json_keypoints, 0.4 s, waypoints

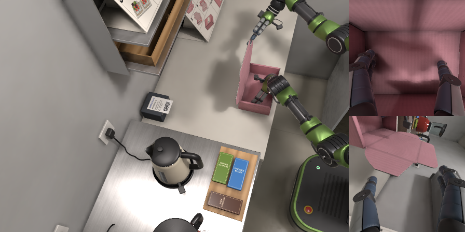R 677 -384 209, 29 94 -17, -28 25 93, 126, tips 0 -75 146, 12 74 146, -12 74 147. L 589 -207 19, 42 2 -91, -2 -100 -3, 126, tips 0 76 145, 12 -74 146, -12 -75 146. Base. Camera 471 605 1386, 30 -36 -88, -91 -38 -16
{"right": {"points": [641.9, -496.8, 229.1, 697.0, -402.4, 140.8, 656.8, -365.3, 276.3], "thumb": [0.0, -75.0, 145.8], "index": [11.5, 73.8, 146.4], "middle": [-11.5, 73.9, 146.6]}, "left": {"points": [538.8, -209.7, 127.6, 587.1, -280.3, 16.1, 590.5, -134.3, 20.9], "thumb": [0.0, 75.9, 145.4], "index": [11.5, -73.6, 146.4], "middle": [-11.5, -75.0, 146.1]}, "base": [0.0, 0.0, 0.000]}

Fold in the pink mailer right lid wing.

{"right": {"points": [622.3, -470.9, 229.5, 676.5, -376.0, 141.2, 635.9, -339.3, 276.7], "thumb": [0.0, -74.2, 146.1], "index": [11.5, 73.9, 146.8], "middle": [-11.5, 74.0, 146.2]}, "left": {"points": [537.8, -204.5, 114.2, 585.4, -270.2, 1.9, 588.3, -132.0, 7.6], "thumb": [0.0, 67.1, 148.2], "index": [11.5, -73.3, 146.9], "middle": [-11.5, -72.7, 147.1]}, "base": [0.1, -0.1, -0.001]}
